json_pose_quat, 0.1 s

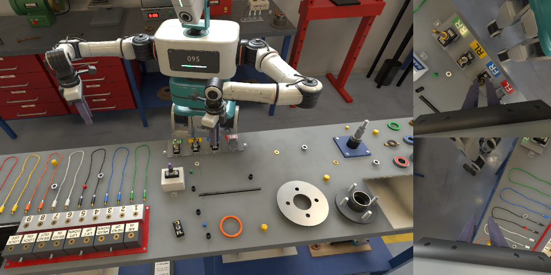R 358 -403 142, 0 0 -100, 88 48 0, 34. L 329 107 47, 0 0 -100, -96 26 0, 18. Base. Camera 1007 204 797, -67 -13 -73, -16 99 -3
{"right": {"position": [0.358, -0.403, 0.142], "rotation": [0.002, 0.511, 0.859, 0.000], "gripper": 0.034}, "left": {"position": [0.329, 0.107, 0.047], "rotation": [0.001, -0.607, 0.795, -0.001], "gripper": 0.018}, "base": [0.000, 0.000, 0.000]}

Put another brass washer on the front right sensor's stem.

{"right": {"position": [0.359, -0.403, 0.142]}, "left": {"position": [0.329, 0.107, 0.046], "rotation": [0.000, -0.607, 0.795, 0.003], "gripper": 0.033}}
